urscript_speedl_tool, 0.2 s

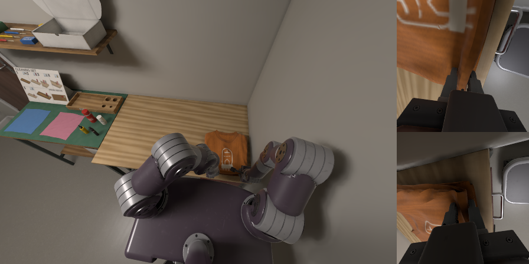R 282 955 285, 1 93 38, -15 37 -91, 25. L 79 956 312, 3 93 36, -15 36 -92, 25. Base. Camera 1824, 0 85 53, 100 0 0

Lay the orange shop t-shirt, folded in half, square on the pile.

speedl(in_tool([0.001, 0.014, -0.006, -0.09, 0.00, 0.00]), a=5) # right
rq_move(167) # right
speedl(in_tool([0.003, 0.013, -0.008, -0.05, 0.00, 0.00]), a=5) # left
rq_move(166) # left
set_base([0.000, 0.000, 0.00])
